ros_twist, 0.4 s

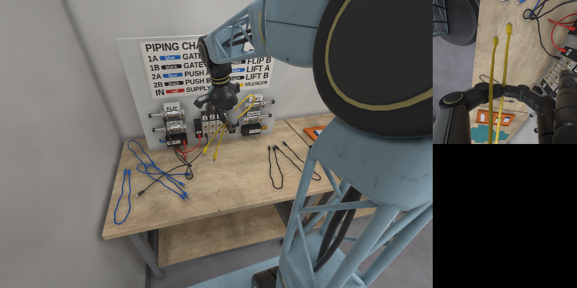R 579 -22 350, 7 -17 -98, 98 18 4, 0, tips 0 -13 157, 30 108 170, 0 5 158, -30 94 176. Base. Head -16 40. Camera 22 180 749, 74 -21 -64, -28 -96 0

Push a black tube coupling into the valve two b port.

twist: {linear: {x: -0.044, y: 0.069, z: 0.025}, angular: {x: 0.00, y: -0.02, z: -0.48}}
gripper: {position: 0.000}
thumb: {thumb_x: 0.000, thumb_y: 0.000, thumb_z: 0.000}
index: {index_x: 0.000, index_y: 0.000, index_z: 0.000}
middle: {middle_x: 0.000, middle_y: 0.000, middle_z: 0.000}
ring: {ring_x: 0.000, ring_y: 0.000, ring_z: 0.000}
cmd_vel: {linear: {x: 0.000, y: 0.000}, angular: {z: 0.000}}
head: {pan: 0.00, tilt: 0.00}
